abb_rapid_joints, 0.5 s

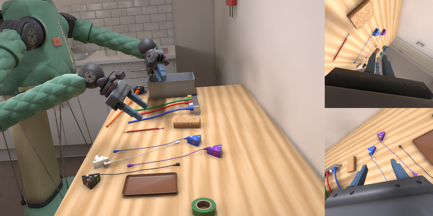R joints -7 60 16 117 -122 61 26, 701 -593 162, 74 10 -67, -6 -97 -22, 67. L joints 66 13 -75 104 43 -50 136, 736 -310 210, 41 -75 -53, 49 -31 82, 19. Torso joints 694. Camera 961 -1620 524, -17 93 -32, 99 15 -8
T_ROB_R: MoveAbsJ [-7.4,60.1,15.8,117.2,-122.3,60.8,26.4], vmax, fine, tool0;
T_ROB_R: g_MoveTo 66.7;
T_ROB_L: MoveAbsJ [66.5,13.5,-74.9,103.8,43.2,-50.3,136.1], vmax, fine, tool0;
T_ROB_L: g_MoveTo 18.5;
Set_torso [694.3];

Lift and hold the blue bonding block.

T_ROB_R: MoveAbsJ [13.9,62.4,-8.1,111.3,-127.3,69.2,34.1], vmax, fine, tool0;
T_ROB_L: MoveAbsJ [70.2,6.7,-79.7,99.2,38.7,-55.6,133.9], vmax, fine, tool0;
